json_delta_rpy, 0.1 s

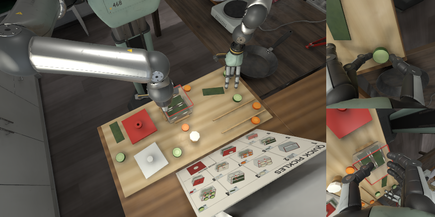R 444 -40 161, -38 13 -92, -87 28 40, 29, tips 0 -25 145, 23 23 147, 0 23 147, -23 23 147. L 404 344 36, 2 -2 -100, -89 46 -3, 37, tips 0 29 145, 23 -99 132, 0 -26 146, -23 -99 132. Base. Camera 777 -138 761, -43 11 -90, 44 89 -10

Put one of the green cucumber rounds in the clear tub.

{"right": {"position": {"x": 8.2, "y": -22.3, "z": 0.8}, "rotation": {"roll": -0.8, "pitch": -1.7, "yaw": -9.0}, "grip": 0.24}, "left": {"position": {"x": 1.5, "y": -11.5, "z": 16.1}, "rotation": {"roll": -0.5, "pitch": -0.9, "yaw": -0.5}, "grip": 0.18, "index": {"index_x": 0.0, "index_y": 1.4, "index_z": 0.9}, "ring": {"ring_x": 0.0, "ring_y": 1.4, "ring_z": 0.9}}}
